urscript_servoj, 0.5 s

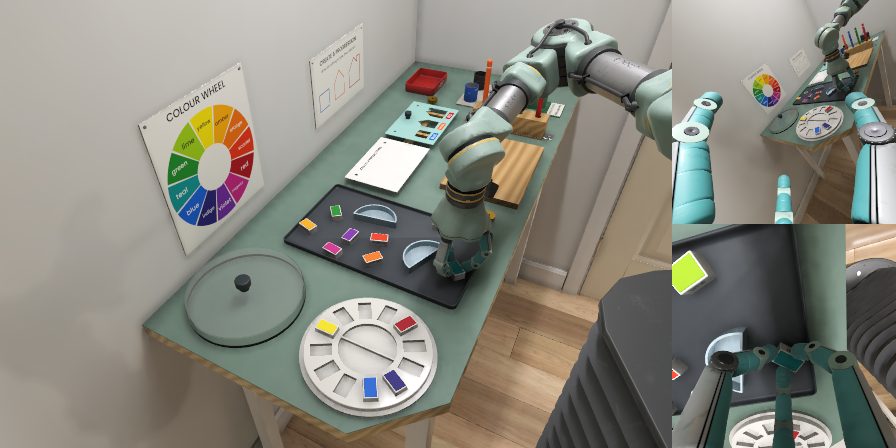R joints 58 83 -76 135 -134 96 97, 298 -376 826, 0 0 -100, -28 96 0, 20, tips 0 -17 145, 16 9 146, -16 9 146. L joints 22 40 -7 125 -92 69 -147, 425 107 1051, 23 -97 -7, -97 -22 -4, 142, tips 0 82 147, 71 -41 147, -71 -41 147. Torso joints 328. Base. Camera 476 229 1460, 4 -75 -66, -100 0 -6
servoj([1.0092, 1.4471, -1.3226, 2.3514, -2.3459, 1.6728, 1.6968]) # right
rq_move(219) # right
set_thumb([0.000, -0.017, 0.145]) # right
set_index([0.016, 0.009, 0.146]) # right
set_middle([-0.016, 0.009, 0.146]) # right
servoj([0.3865, 0.6902, -0.1280, 2.1794, -1.6050, 1.1959, -2.5628]) # left
rq_move(0) # left
set_thumb([0.000, 0.082, 0.147]) # left
set_index([0.071, -0.041, 0.147]) # left
set_middle([-0.071, -0.041, 0.147]) # left
set_torso([0.328])
set_base([0.000, 0.000, 0.0000])

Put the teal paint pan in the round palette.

servoj([1.1310, 1.3105, -1.2456, 2.3534, -2.3550, 1.9232, 1.8070]) # right
rq_move(246) # right
set_thumb([0.000, -0.010, 0.142]) # right
set_index([0.007, 0.004, 0.141]) # right
set_middle([-0.007, 0.004, 0.141]) # right
servoj([0.3872, 0.6898, -0.1287, 2.1777, -1.6048, 1.1963, -2.5639]) # left
set_base([0.000, 0.000, 0.0001])
